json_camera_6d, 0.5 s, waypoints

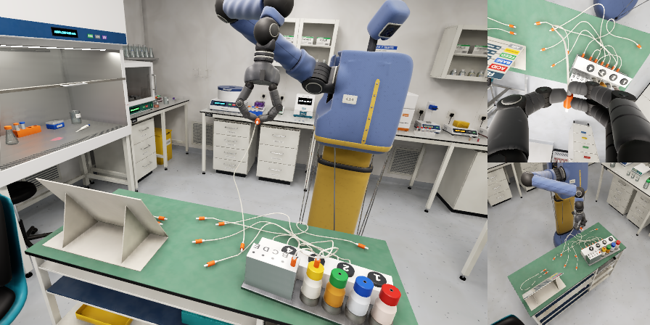R 45 -135 843, -8 96 25, 100 9 -3, 3, tips 0 -15 160, 15 8 160, -15 14 162. Base. Camera 718, 6 -92 -38
{"arm": {"position": [0.045, -0.135, 0.843], "rotation": [0.053, -0.245, 0.968, 0.995, 0.095, -0.030], "gripper": 0.003, "thumb": [0.000, -0.015, 0.160], "index": [0.015, 0.008, 0.160], "middle": [-0.015, 0.014, 0.162]}, "base": [0.000, 0.000, 0.000]}

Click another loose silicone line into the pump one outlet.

{"arm": {"position": [0.045, -0.135, 0.843], "rotation": [0.053, -0.245, 0.968, 0.995, 0.095, -0.030], "gripper": 0.000, "thumb": [0.000, -0.002, 0.152], "index": [0.015, -0.001, 0.155], "middle": [-0.015, 0.001, 0.155]}, "base": [0.000, 0.000, 0.000]}
